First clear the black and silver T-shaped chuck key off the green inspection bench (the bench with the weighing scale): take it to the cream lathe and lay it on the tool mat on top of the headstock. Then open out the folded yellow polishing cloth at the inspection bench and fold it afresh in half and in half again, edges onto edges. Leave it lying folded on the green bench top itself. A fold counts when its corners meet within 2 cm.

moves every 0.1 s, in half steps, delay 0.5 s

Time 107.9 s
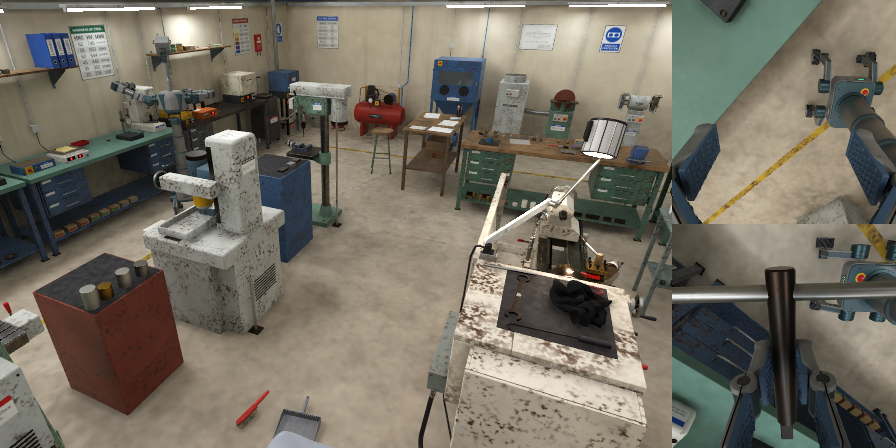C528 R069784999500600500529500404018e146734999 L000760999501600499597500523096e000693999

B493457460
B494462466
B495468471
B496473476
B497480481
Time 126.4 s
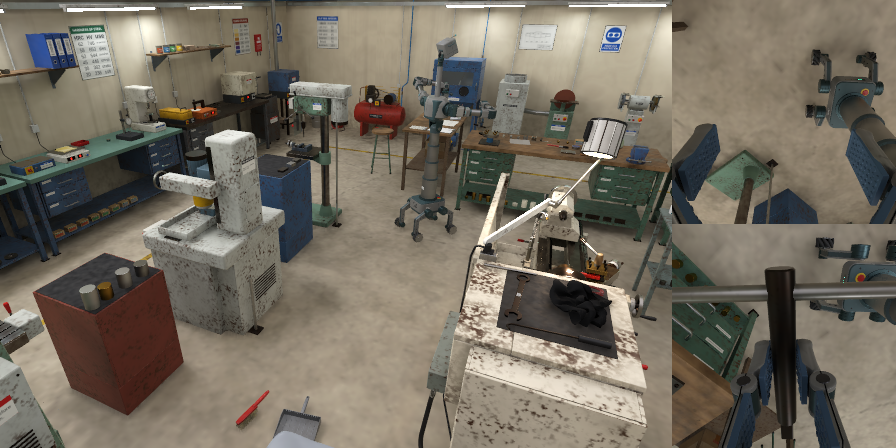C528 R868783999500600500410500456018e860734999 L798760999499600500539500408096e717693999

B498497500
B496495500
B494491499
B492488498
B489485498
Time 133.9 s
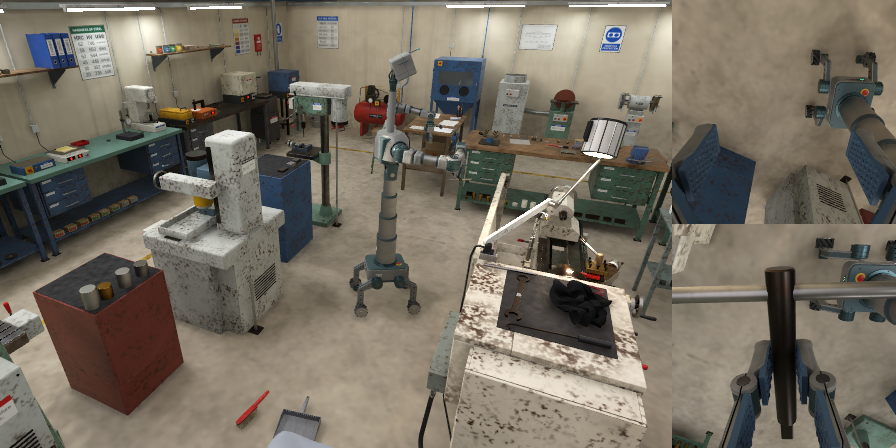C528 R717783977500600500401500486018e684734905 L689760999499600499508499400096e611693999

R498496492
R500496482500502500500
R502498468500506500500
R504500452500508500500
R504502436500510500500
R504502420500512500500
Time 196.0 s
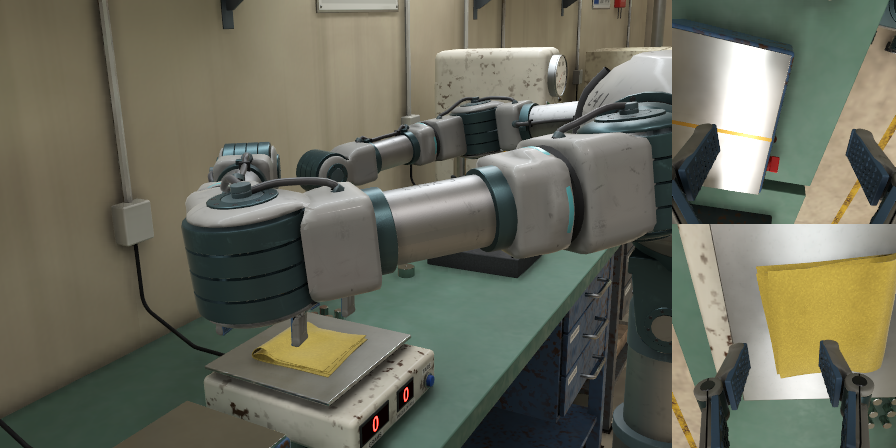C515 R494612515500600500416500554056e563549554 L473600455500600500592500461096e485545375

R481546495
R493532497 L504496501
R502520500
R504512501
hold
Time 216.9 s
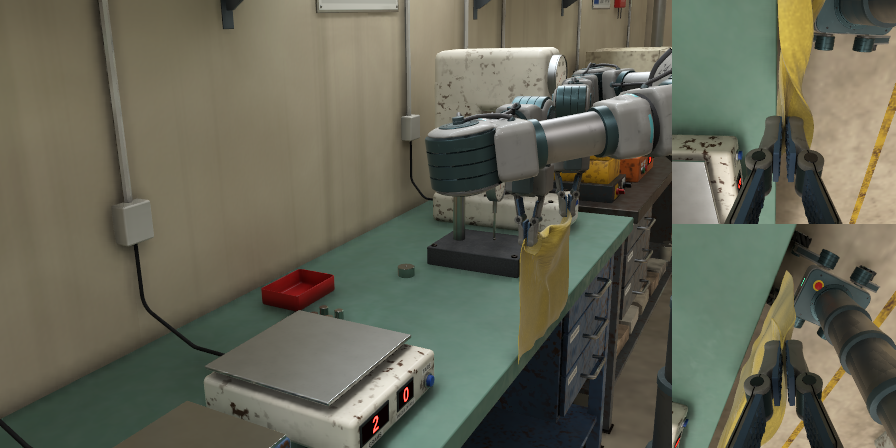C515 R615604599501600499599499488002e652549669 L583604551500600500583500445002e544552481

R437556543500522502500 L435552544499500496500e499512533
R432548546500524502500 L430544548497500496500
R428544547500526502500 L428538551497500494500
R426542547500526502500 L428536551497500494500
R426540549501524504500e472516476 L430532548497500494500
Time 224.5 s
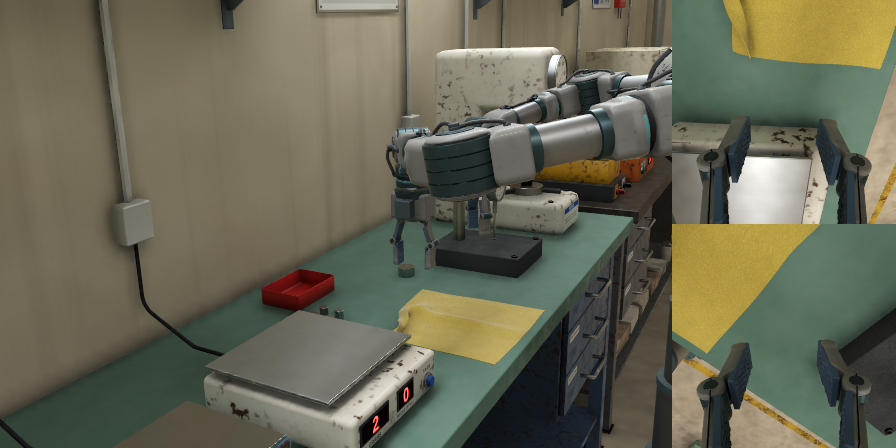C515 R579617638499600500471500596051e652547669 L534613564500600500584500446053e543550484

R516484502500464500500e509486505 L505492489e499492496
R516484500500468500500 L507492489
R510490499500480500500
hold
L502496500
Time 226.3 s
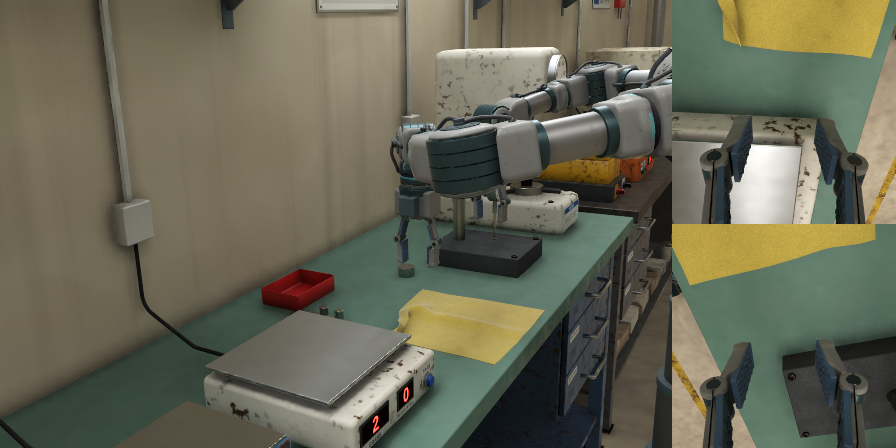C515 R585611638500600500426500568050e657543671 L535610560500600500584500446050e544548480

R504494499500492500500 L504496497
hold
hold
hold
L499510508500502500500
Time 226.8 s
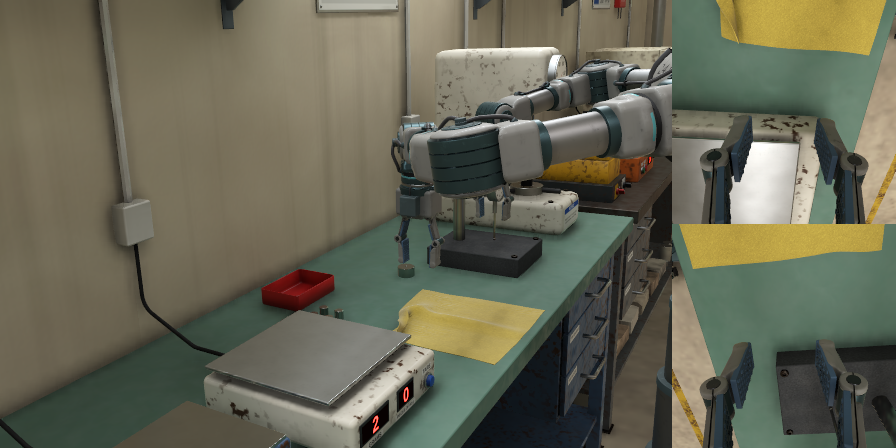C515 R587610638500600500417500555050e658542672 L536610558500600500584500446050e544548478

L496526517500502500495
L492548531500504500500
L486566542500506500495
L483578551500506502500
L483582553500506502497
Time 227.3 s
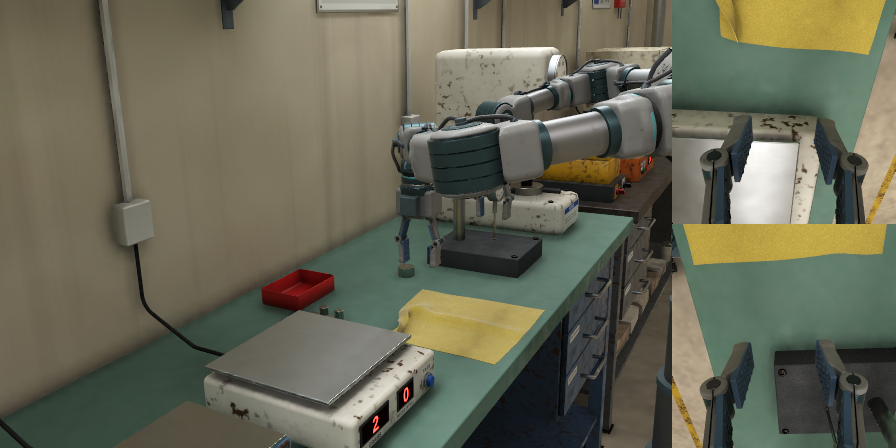C515 R587610638500600500416500554050e658542672 L535611559500600500584500446050e544548479

R504496499 L483582553500506502500
L485582549502506502500e510538569
L490574540502506502500
L492564527
L496552515
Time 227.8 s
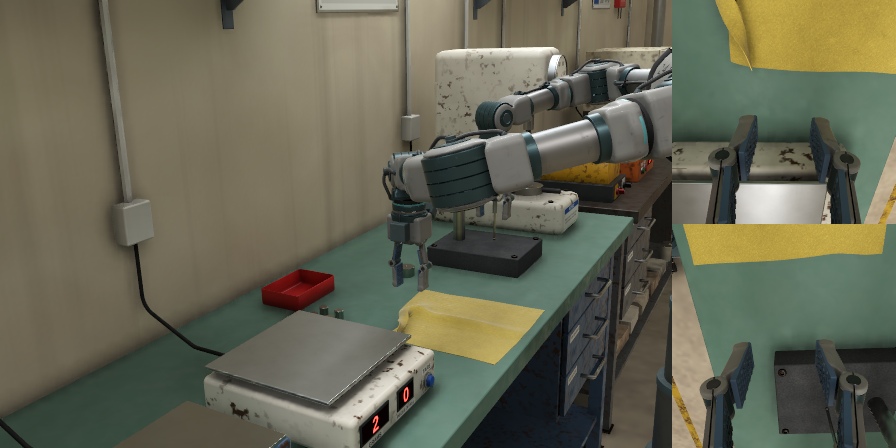C515 R587610638500600500416500554050e658542672 L532627568500600499582499442040e543555489

L499540504
L502528500
L502516498500500502487
hold
L502498500500500500474
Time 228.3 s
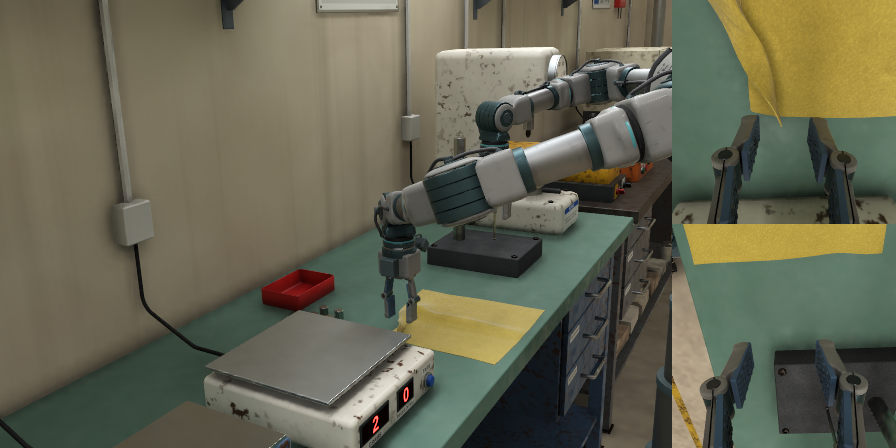C515 R587610638500600500416500554050e658542672 L528647579501600499579499439039e546565504

hold
L502496498502500500485
hold
L502498500500500500500
hold
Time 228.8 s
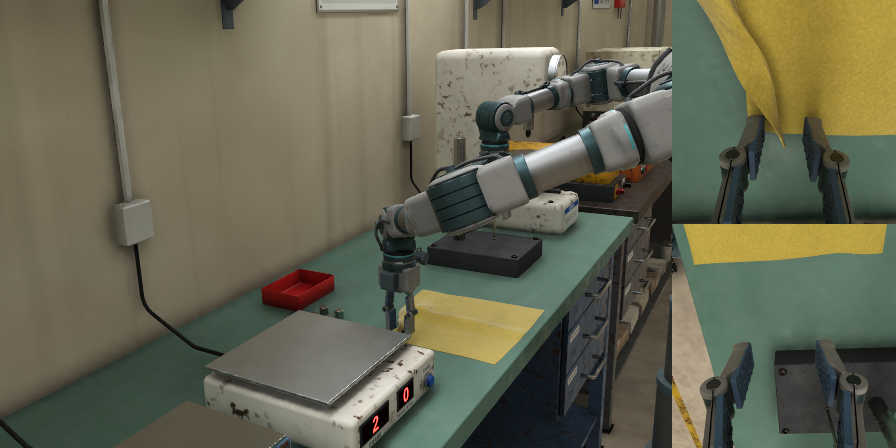C515 R587610638500600500416500554050e658542672 L528653579500600500579500438023e548569507

hold
hold
L500492500
L496486503
L489478506
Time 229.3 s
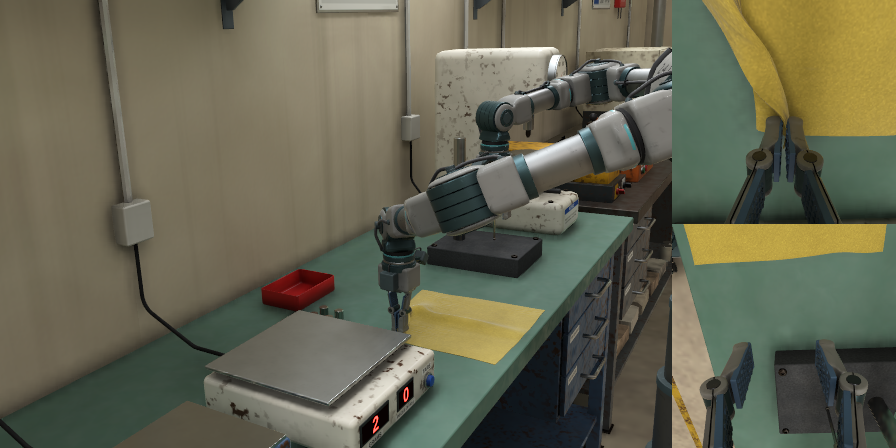C515 R587610638500600500416500554050e658542672 L528653580500600500579500438002e548569507

L483474508
L479478511500498500500
L475484512500494500500
L471492512500490502500
L470498514500490502500
L474506514500492500500
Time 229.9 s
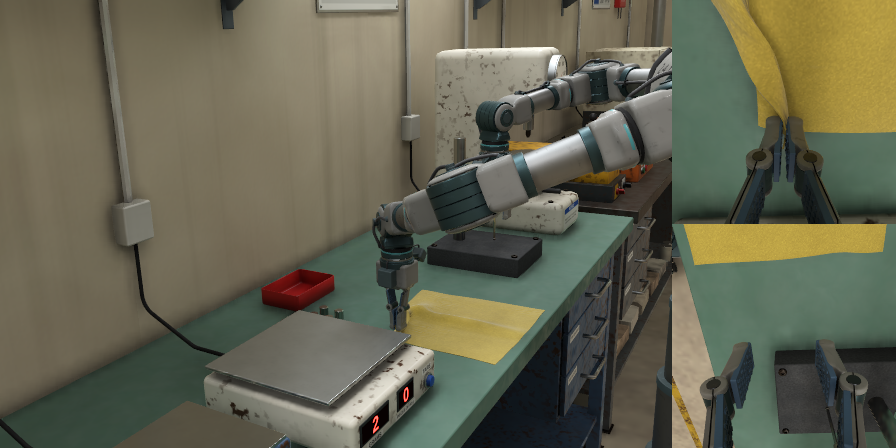C515 R587610638500600500416500554050e658542672 L526650581500600500579500439002e548568508

L477512509500494500500
L481518507
L485518506
L491512505
L494506501500500502514
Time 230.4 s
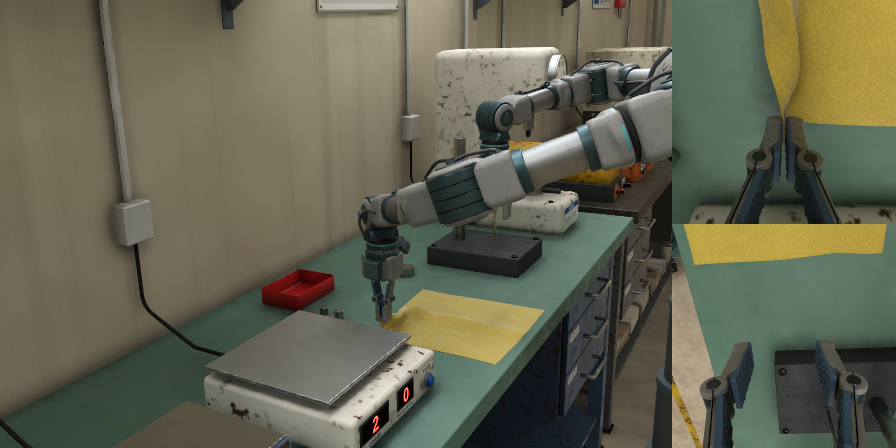C515 R587610638500600500416500554050e658542672 L519649584500600500582500443002e548567514

L496502503
L494498503500500502527
L491494505
L491494505500500500528
L491496507
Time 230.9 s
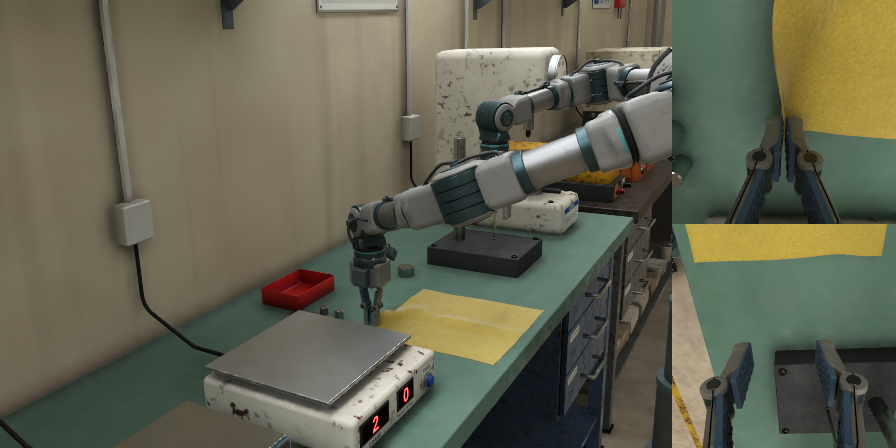C515 R587610638500600500416500554050e658542672 L513653587501600500584499445002e552570521

L491496505
L496488503
L502476498
L505456493
L508442487e475470467
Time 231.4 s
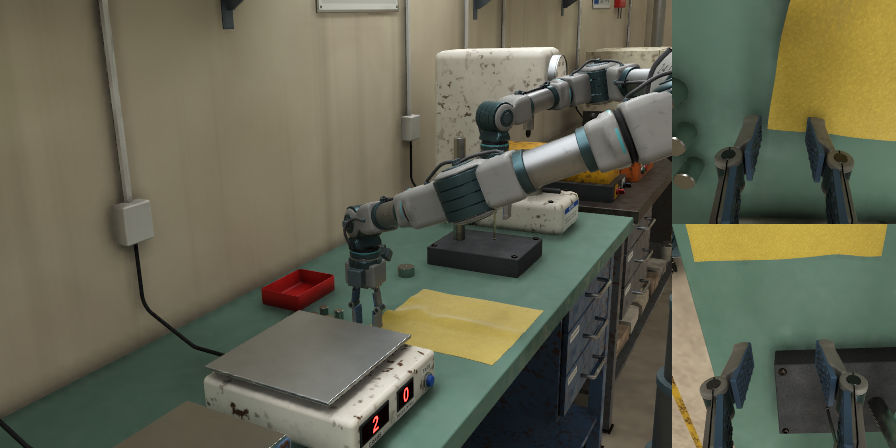C515 R587610638500600500416500554050e658542672 L511654588500600500584500445042e553570526

L519434475e470468448
L533434463e470468434
L542432452e475468421
L548434443e479468420
L550434440
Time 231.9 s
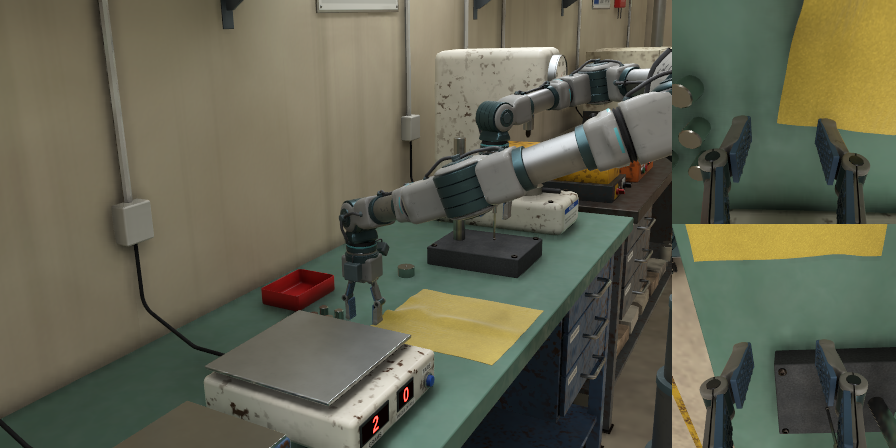C515 R587610638500600500416500554050e658542672 L510648589500600500584500445052e551566523

L552436440500500498500
R502498500 L550436440
L550436442
R502498500500500502500 L549438445
L545442449498500498497
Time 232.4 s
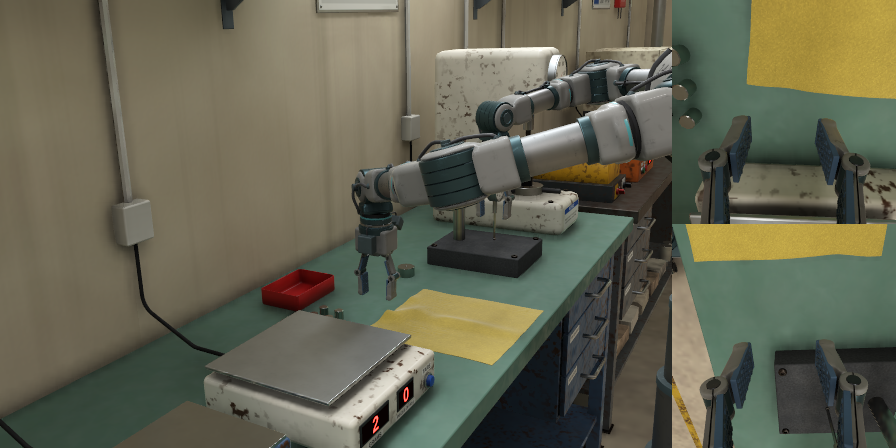C515 R587610638500600500416500554050e658542672 L518632580499600500584501445052e544559505

L537456460
L525470474
L512486488500500498500
L506494497
hold
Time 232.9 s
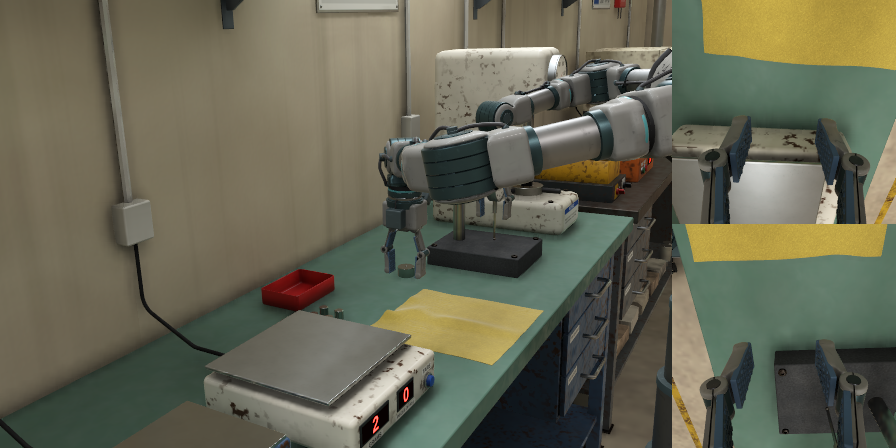C515 R587610638500600500416500554050e659542672 L532615563499600501584501445052e543550482

R504496499
R504496499
hold
hold
R499512494 L503512504
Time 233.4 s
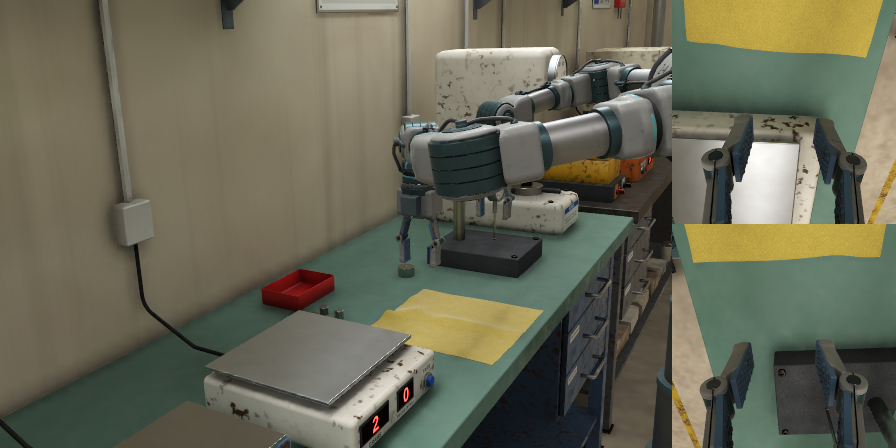C515 R587610638499600500416499554050e658542672 L536610558500600500584500445049e544549478

R494528489 L505530509e498508514
R487554480 L508554515
R480574473 L509572521500500500503
R477588467498500500500e458546472 L514588524500500500503
R477592465e457546468 L514592526
R477592463 L514592526
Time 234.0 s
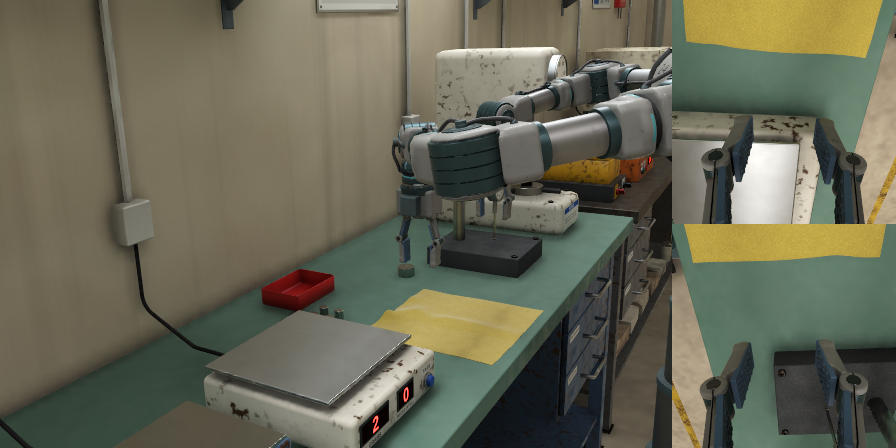C515 R587611638499600500416499554050e658543672 L536611559500600500584500445049e544549479

R477590465 L514590526
R479584469 L513584522
R484576474 L511574519
R492558483 L508558513
R497540490 L505540505
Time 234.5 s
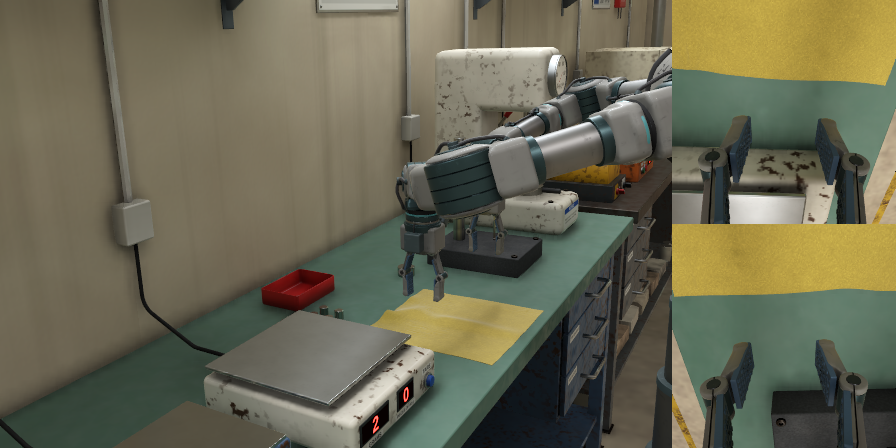C515 R580634630500600499416501554050e647556664 L538634565501600500584499445052e545561488

R501522496 L504522501
R504512499 L502510500e501502510
R504506501500500500500
hold
L502500502
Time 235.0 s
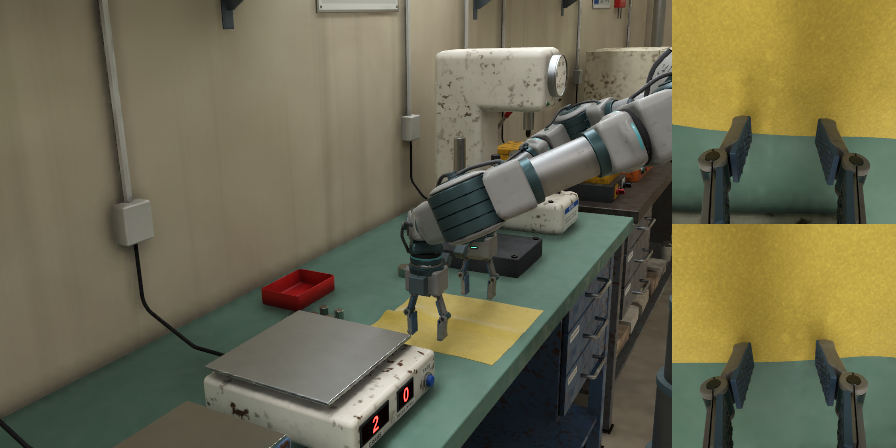C515 R576653623500600499416501554050e641566657 L540653570500600500584499445052e547570495

hold
R504504501500500500497 L502500502500500500496
R502504500
R502502500500500500496 L502500502500500500493
R504502501 L500502500
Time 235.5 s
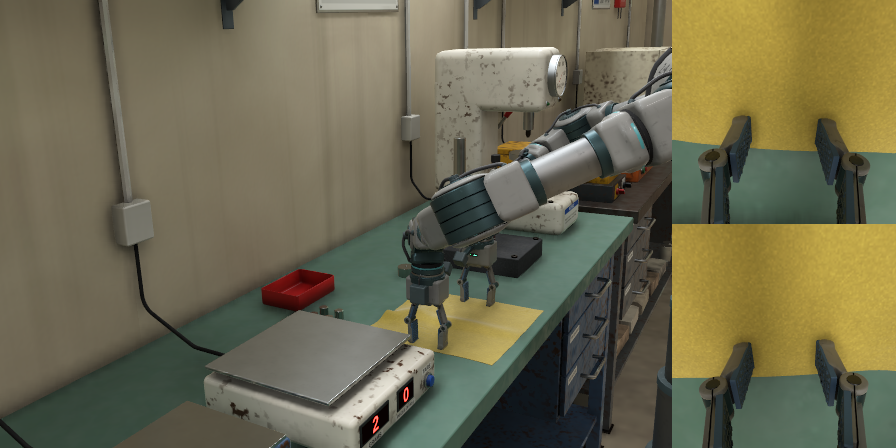C515 R575656623500600500416500554050e641568655 L541657570500600500584500445052e548571496

R504502501500500500496 L500502498500500500497
hold
R502502502500500500496 L502502500500500500496
hold
R504502501500500500497 L502502498500500502497
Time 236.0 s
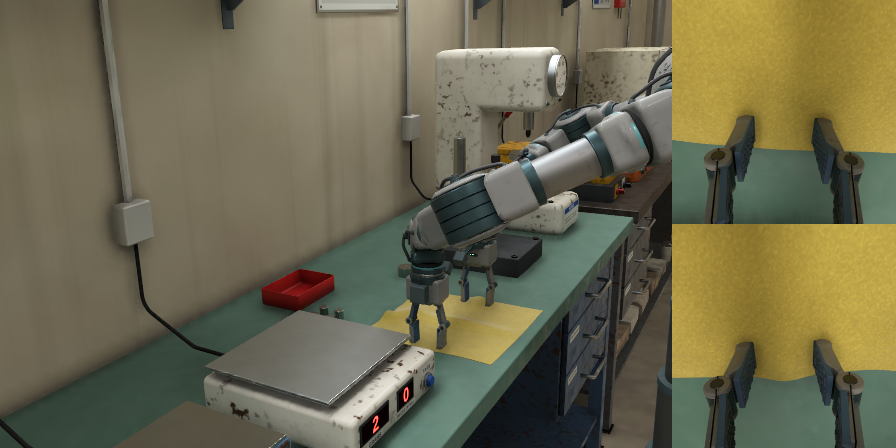C515 R575656623500600500416500554046e640568655 L541657570500600500584500445045e548571497

L502502500
R502502502500500500496 L502502500500498500496
hold
R504502501500500500494 L500502498500500500494
hold
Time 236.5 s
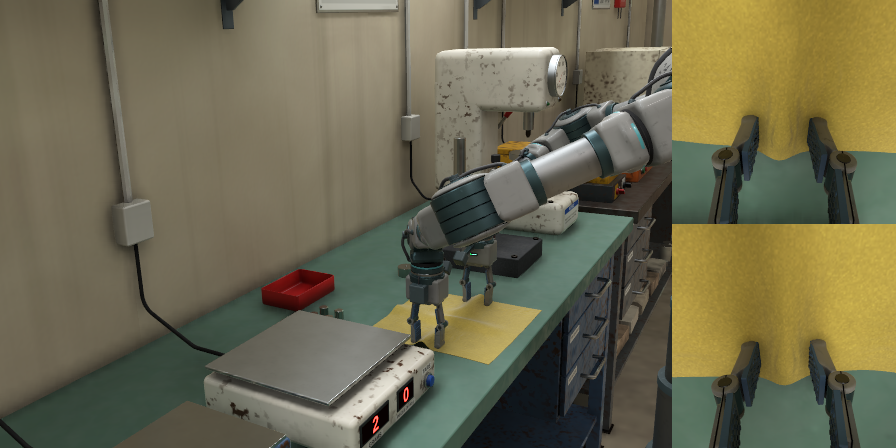C515 R575655623500600500416500554037e641568655 L541657570500600500583500445037e548571496

R502502500500500500495 L502502500500500500494
R502502502
R502502502500500498490 L502502498500500500491
hold
R502502500500500500493 L502500500498500500493
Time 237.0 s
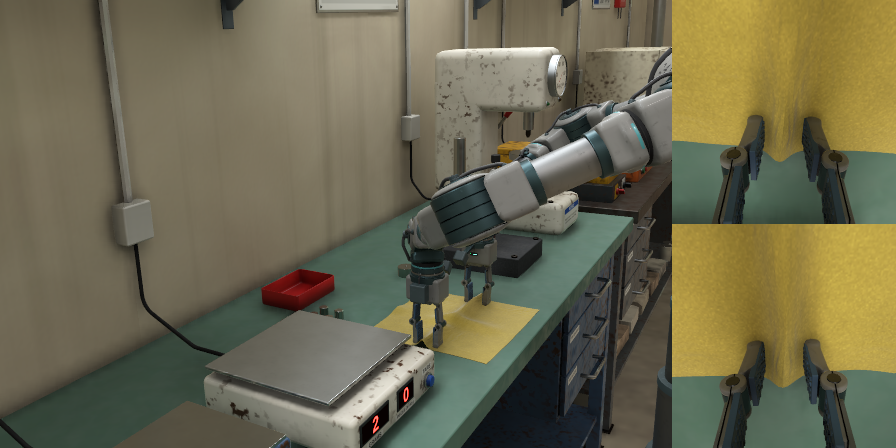C515 R576655623500600499416500554026e641568655 L541656570500600500584500445026e548571496

hold
R504500501500500500495 L502500500
L502500500
R504502499
hold
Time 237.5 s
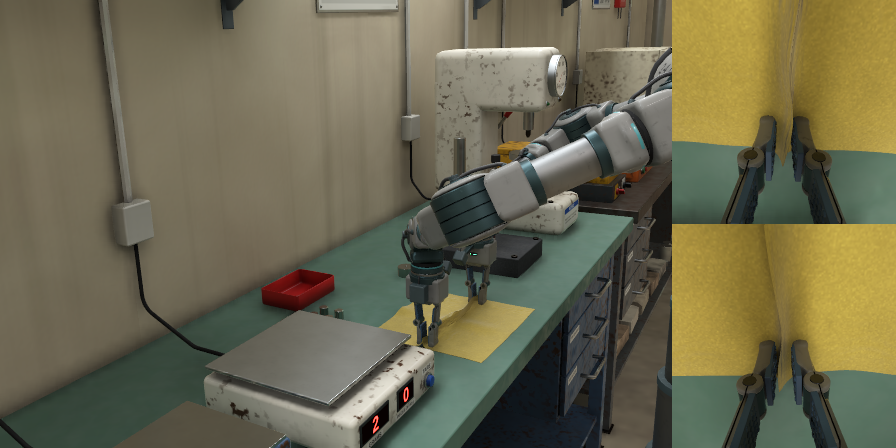C515 R575655623500600499416500554009e641568655 L541656570500600500584500445009e548571496

hold
hold
R504492499 L502492500
R504480501 L502480500
R506458501500502500500e500474512 L500458500502502502500
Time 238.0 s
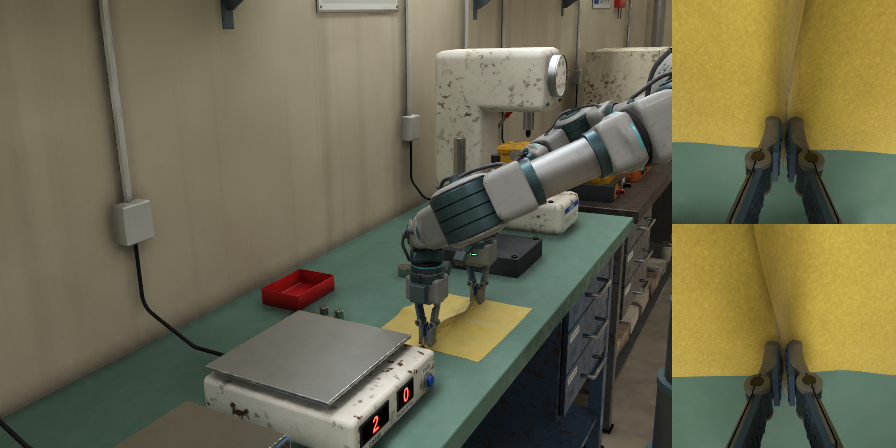C515 R575656623500600499416500554002e641568655 L541657570500600499584500445003e548571497

R512438498500506500500 L498438502502506502500
R519420493500512500500 L497420505500512500500
R527412490500518500500 L494410513498518500500
R532412485500524498500 L490410518498524500500
R536416481500528498500e513460518 L491416521500528500500e488460516
R537428477500532498500e510466515 L491430525500532500500e490462528
R538440472500534498500e510478511 L492440529500534500500
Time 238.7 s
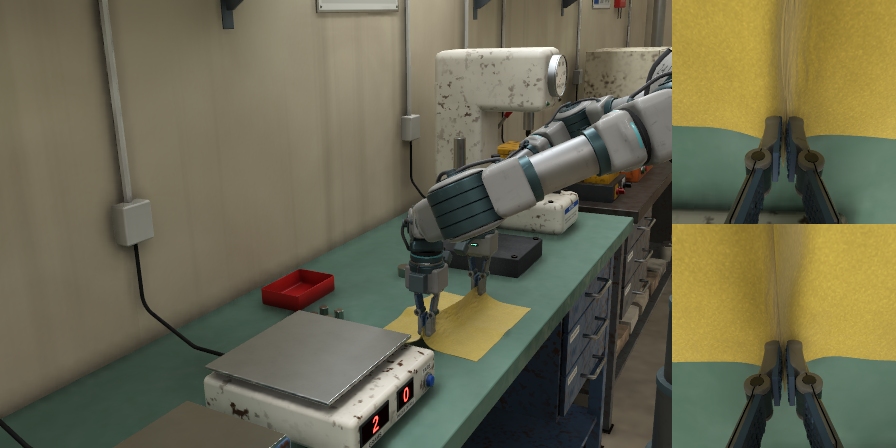C515 R576648623500600500417500556002e642563658 L540649570500600500583501444003e546567494

R538450470500536498500e507486507 L492450531498536500500
R538454468500538498500e505482507 L493454533498536500500
R538462466500538498500 L495462535500536500500
R534470467500536500500 L497470535500536500500
R529480464498536500500 L501480536500536500500
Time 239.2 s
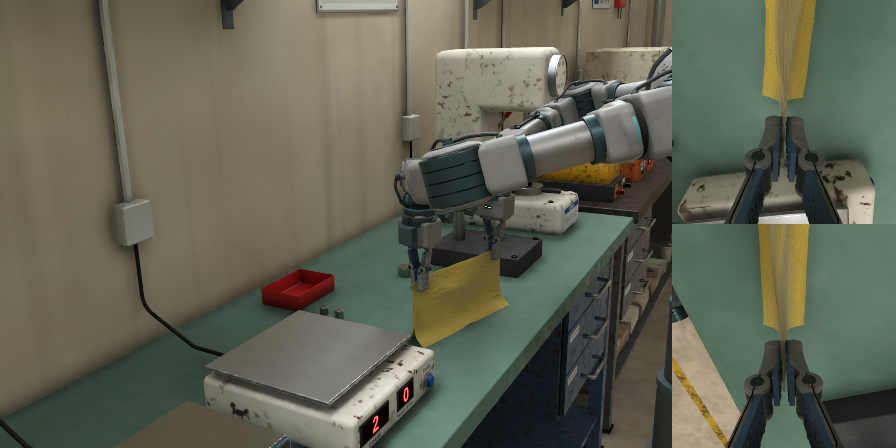C515 R584626618499600500432500573002e647553665 L537627575500600500568500426003e543556496

R529488462498536498500 L501488538500534500500
R527494462500536498500 L503492538500534502500
R523494462500536500500 L507494537500536502500
R521494461500536500500 L512494539502536502500
R518496459500536498500 L514496538502536500500
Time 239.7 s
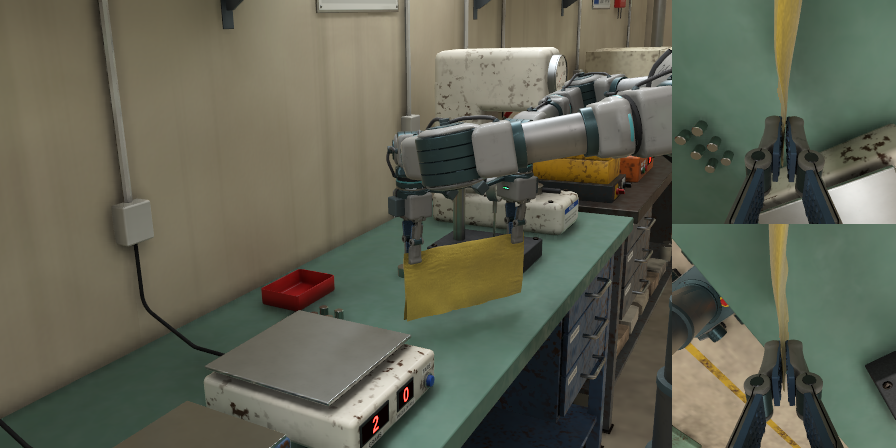C515 R593616610499600500460500592002e648549666 L535617584500600499539499408003e543551505

R514498460500536498500 L516496538500536500500
R512498460500536500500 L518498540500536500500
R510498460498536500500 L520498540500536502500
R509500460498536500500 L523500537500536502500
R505504461500536500500 L527504537502536502500e514498544
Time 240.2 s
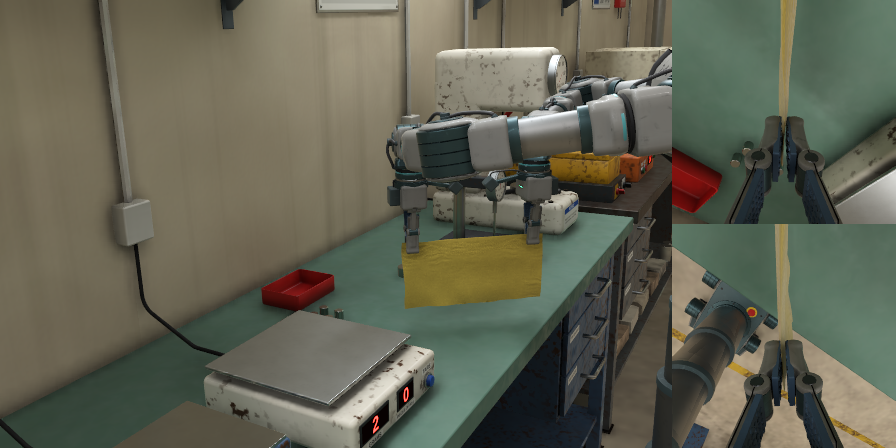C515 R600614598500600500496500600002e644552663 L536615596500600500504500400003e545551517

R501506462500536500500 L527508537502534500500
R499512462500534500500e476514473 L524510529500532500500
R494518460500530500500 L519518520500530500500
R488532457500522500500 L506532499502520502500
R481546454498512500500 L489546477502512502500
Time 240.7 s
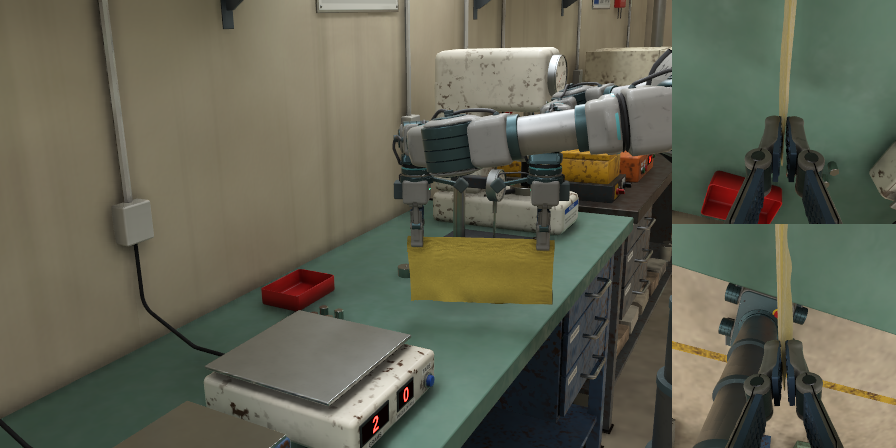C515 R602614589500600499526501597002e639555659 L540615606500600499473499404003e548551526

R474552445 L474550457
R467552440 L464550445
R465550436500500500500 L459548437
R464550432 L458550435
R466550434e472528431 L461550437
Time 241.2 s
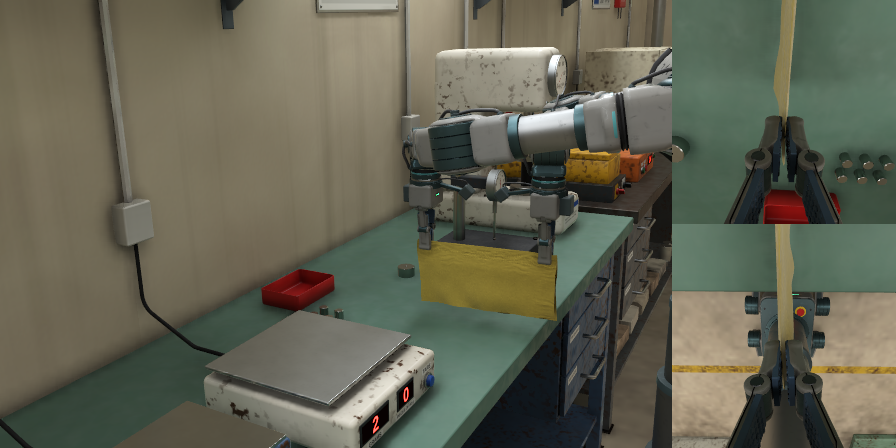C515 R599621578500600500553500585002e631562648 L545622611500600500447500415003e550554531

R469552438e476524433 L461550439
R469552440 L461550441
R470550444 L464550445
R475544449 L469544450
R480536458 L472534460
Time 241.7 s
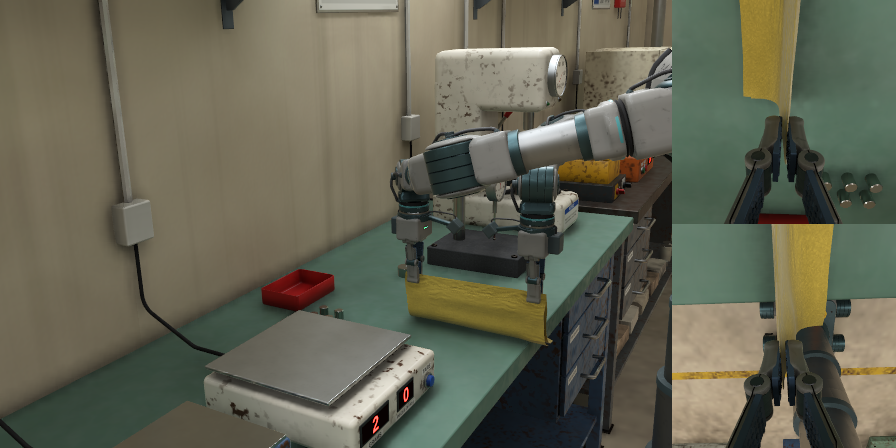C515 R589635562501600500554500584002e622571631 L536637597500600500445500416003e548561519

R488524471 L480520473e499506492
R495512482498498502510 L488510484500498502506
R499502490498498500507 L493500491
R501498492498500500527 L495496495500500502527
R497496490 L497494490
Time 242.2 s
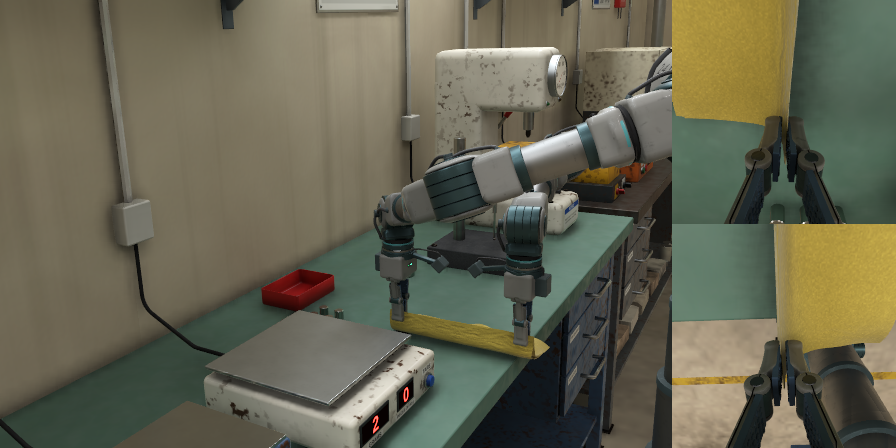C515 R581648548501600500554499584002e619577616 L527650583501600500445500416003e547566511

R492492485500500500535 L494490485500500500529
R492480485 L492480483
R494468487500500500507 L494466485500498500509
R497452492e488474500 L497450492
R502440498 L502440498
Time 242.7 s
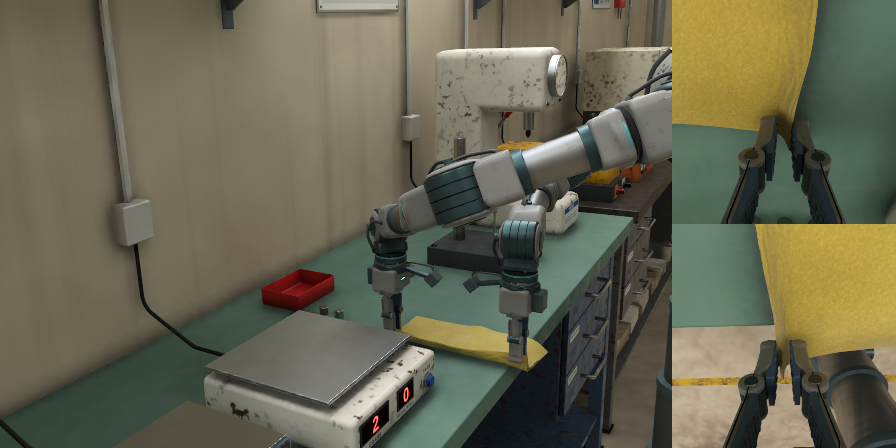C515 R578652543500600500554500584011e618579610 L524653578500600500446500416017e547567508

R502448502 L504446499
R503464504 L504464499
R504482501 L502480500
hold
R502498502
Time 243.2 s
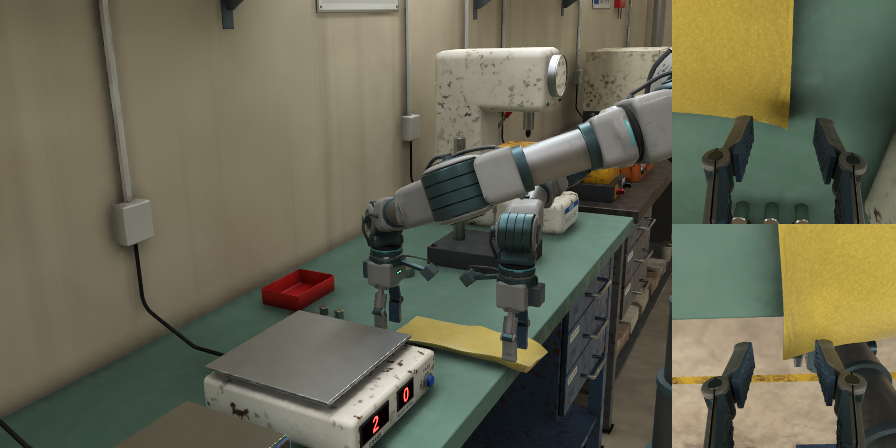C515 R576644540500600500554500584049e615574608 L521646575500600500446500416049e545562503

L504498501
hold
hold
hold
L504496501
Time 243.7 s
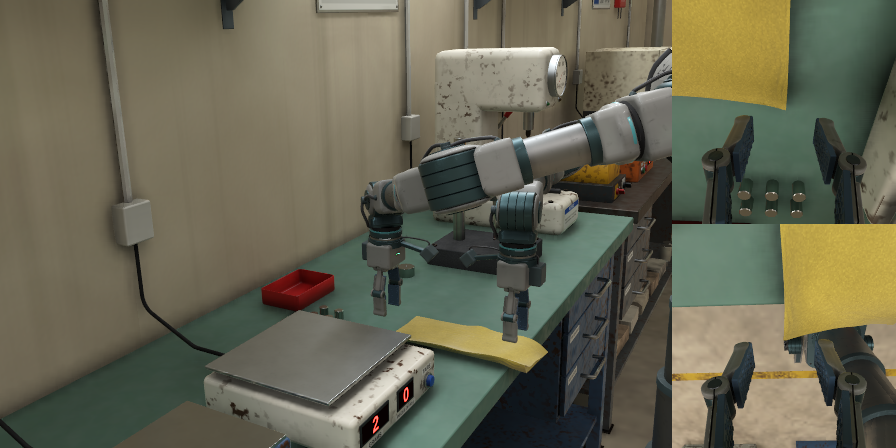C515 R576638540500600499554500584049e615572609 L521639574500600500446500416049e544559501

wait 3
R508492513500494502500 L508492497500498502500
R513484533500488502500 L515488492502492502503
R518476558500480500500 L526482484504486501500
R525468577500472500500 L533476477505480503504
R529464591500468500500e519468588 L537472475507476503500e497484454
R532462596500466500500e525462589 L539472474507474503500
